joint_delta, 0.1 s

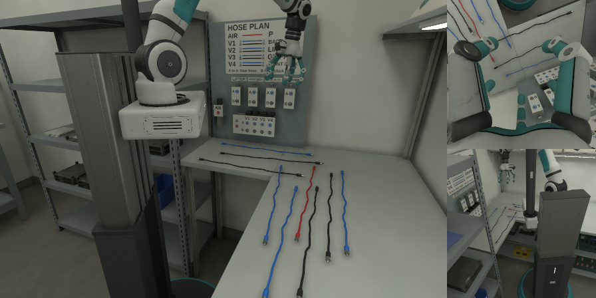R joints -34 24 92 8 71 -53, 481 331 418, -17 5 -98, 11 99 3, 117, tips 0 -70 147, 62 -20 147, 38 52 147, -38 52 147, -62 -20 147. Torso joints 895. Base. Camera 224 -713 530, 1 93 -37, 100 -2 -2

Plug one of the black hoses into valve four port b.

R492522508531489513482t500508500i489504500m493491500r507491500l511504500 B500500500
